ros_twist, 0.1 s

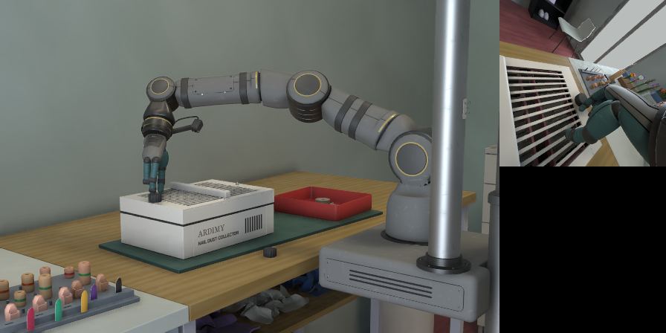R 504 285 122, 0 0 -100, -48 87 0, 25, tips 12 12 104, 13 62 105, 5 36 62. Base. Camera -518 1225 385, 63 -76 -15, -77 -63 -1

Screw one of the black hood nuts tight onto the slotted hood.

twist: {linear: {x: -0.019, y: -0.016, z: -0.002}, angular: {x: 0.00, y: 0.00, z: 0.00}}
gripper: {position: 0.027}
thumb: {thumb_x: 0.000, thumb_y: 0.000, thumb_z: 0.000}
index: {index_x: -0.002, index_y: 0.018, index_z: -0.001}
middle: {middle_x: 0.000, middle_y: 0.000, middle_z: 0.000}
cmd_vel: {linear: {x: 0.000, y: 0.000}, angular: {z: 0.00}}
